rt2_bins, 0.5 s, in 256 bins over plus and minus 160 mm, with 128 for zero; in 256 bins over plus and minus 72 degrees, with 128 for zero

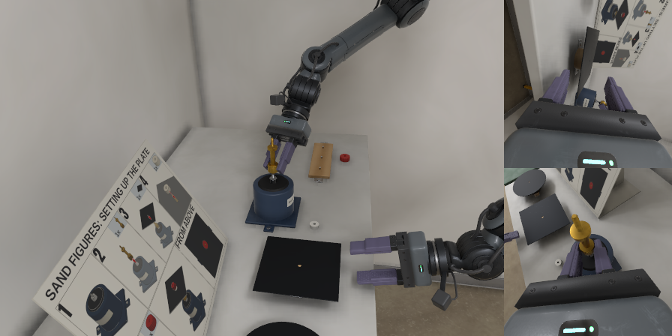R 399 -100 129, 26 72 -64, 94 -34 0, 25. L 195 128 61, 97 0 -24, 24 0 97, 66. Base. Camera 244 750 640, 21 -83 -51, -98 -21 -5

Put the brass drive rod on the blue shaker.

0 129 129 120 128 128 128 255 128 128 128 128 128 128 76 128 128 128
